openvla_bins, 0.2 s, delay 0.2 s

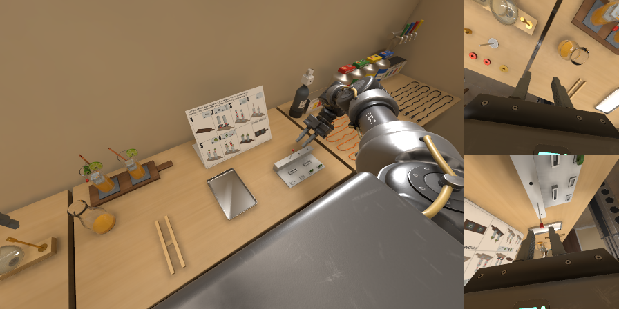R 320 -57 817, -61 72 33, 51 67 -54, 28. L -568 189 430, 0 63 78, 70 -55 45, 42. Base. Head -30 51. Camera 748, 0 -63 -78

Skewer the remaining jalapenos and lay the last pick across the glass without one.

117 141 134 128 128 128 64 128 128 128 128 128 128 97 128 128 128 128 128
